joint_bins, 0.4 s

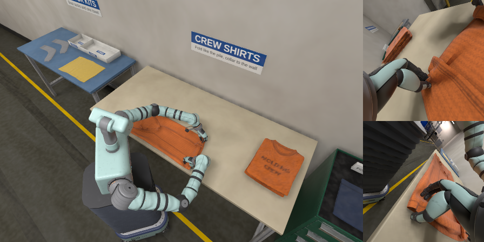R joints 61 24 -52 74 123 -96 -47, 446 7 14, -4 6 -100, -57 82 8, 45, tips 12 8 104, 17 66 105, 3 66 105. L joints 56 44 -47 75 92 -62 -4, 602 171 18, 0 0 -100, -64 77 0, 0, tips 13 -32 105, 18 -44 106, 6 -45 106. Torso joints 230. Base. Camera 275 -651 1317, 13 62 -77, 97 -25 -3

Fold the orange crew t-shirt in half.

128 127 127 132 125 130 132 118 128 125 128 128 124 128 128 123 128 128 128 128 128 128 128 128 0 128 128 128 128 128 128 128 128 128 128 128 128 128
